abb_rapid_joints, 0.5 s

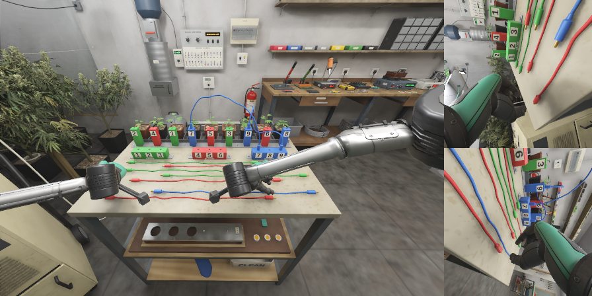R joints 114 23 -123 114 -127 99 -103, 478 -160 57, 0 -71 -71, 100 -1 1, 12, tips 15 28 125, 15 66 125, 6 43 74, -10 40 66, -22 39 59. L joints 101 73 -112 125 25 -86 47, 476 386 59, 1 71 -71, -100 0 -1, 12, tips 15 -28 124, 15 -66 125, 6 -44 74, -10 -40 66, -22 -39 60. Torso joints 243. Base. Head 0 28. Camera 147 0 452, 82 0 -58, 0 -100 0
T_ROB_R: MoveAbsJ [114.0,23.5,-123.0,113.6,-126.7,99.3,-102.6], vmax, fine, tool0;
T_ROB_R: g_MoveTo 11.8;
T_ROB_R: Set_thumb [15.2,28.0,124.6];
T_ROB_R: Set_index [15.1,66.3,125.4];
T_ROB_R: Set_middle [6.5,43.3,73.6];
T_ROB_R: Set_ring [-9.7,39.7,65.9];
T_ROB_R: Set_little [-21.5,39.1,59.3];
T_ROB_L: MoveAbsJ [101.3,73.3,-112.0,125.3,24.7,-86.2,47.2], vmax, fine, tool0;
T_ROB_L: g_MoveTo 12.1;
T_ROB_L: Set_thumb [14.8,-27.5,124.0];
T_ROB_L: Set_index [14.9,-65.7,124.9];
T_ROB_L: Set_middle [6.2,-43.6,74.0];
T_ROB_L: Set_ring [-9.9,-40.3,65.9];
T_ROB_L: Set_little [-21.6,-39.1,59.5];
Set_torso [243.3];
Set_base [0.0,0.0,0.0];
Set_head [-0.1,28.2];

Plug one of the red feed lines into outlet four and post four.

T_ROB_R: MoveAbsJ [112.2,22.6,-124.1,113.6,-127.9,99.1,-100.9], vmax, fine, tool0;
T_ROB_R: g_MoveTo 3.9;
T_ROB_R: Set_thumb [15.2,32.5,123.6];
T_ROB_R: Set_index [15.6,61.8,124.4];
T_ROB_R: Set_middle [6.4,43.5,73.9];
T_ROB_R: Set_ring [-9.7,39.9,65.4];
T_ROB_R: Set_little [-21.5,39.1,59.4];
T_ROB_L: MoveAbsJ [99.3,72.7,-112.8,124.2,22.8,-85.1,49.0], vmax, fine, tool0;
T_ROB_L: g_MoveTo 11.7;
T_ROB_L: Set_thumb [15.5,-27.3,124.0];
T_ROB_L: Set_index [14.8,-65.0,124.8];
T_ROB_L: Set_middle [6.1,-43.7,74.0];
T_ROB_L: Set_ring [-9.9,-40.3,66.0];
T_ROB_L: Set_little [-21.1,-39.1,59.7];
